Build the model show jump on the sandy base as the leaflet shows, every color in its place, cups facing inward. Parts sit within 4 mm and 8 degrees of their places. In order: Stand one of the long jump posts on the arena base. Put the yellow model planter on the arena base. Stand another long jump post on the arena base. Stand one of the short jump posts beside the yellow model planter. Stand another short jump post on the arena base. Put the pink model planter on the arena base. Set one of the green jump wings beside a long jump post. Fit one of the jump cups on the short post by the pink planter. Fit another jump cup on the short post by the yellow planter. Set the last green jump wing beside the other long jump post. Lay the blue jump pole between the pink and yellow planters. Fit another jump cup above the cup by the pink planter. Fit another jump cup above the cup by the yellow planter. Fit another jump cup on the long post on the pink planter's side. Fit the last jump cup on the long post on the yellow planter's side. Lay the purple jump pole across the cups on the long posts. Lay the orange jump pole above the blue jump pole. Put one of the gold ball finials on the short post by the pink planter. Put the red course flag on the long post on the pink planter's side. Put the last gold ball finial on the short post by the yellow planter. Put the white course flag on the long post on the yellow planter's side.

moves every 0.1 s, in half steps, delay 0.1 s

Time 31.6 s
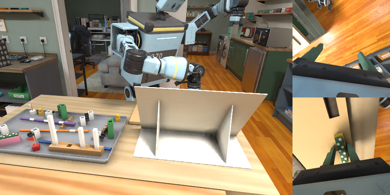C523 R562615476500600500513500599039e489546458 L650530582500600501579500561110e628489655

hold
hold
hold
R501486504
R499466504e499476497
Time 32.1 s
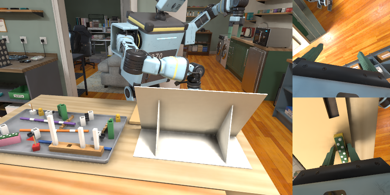C523 R562615477500600500513500599040e488546457 L650530582500600501579500562110e628489655

R495448496
R480444489
R451448475
R425450460500500500490
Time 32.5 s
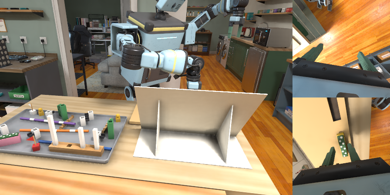C523 R559604475500600500512500599040e486540456 L650530582500600501579500562110e628489655

R402454448
R391454442e380472498
R387456441e379472508
R387456441e382476517
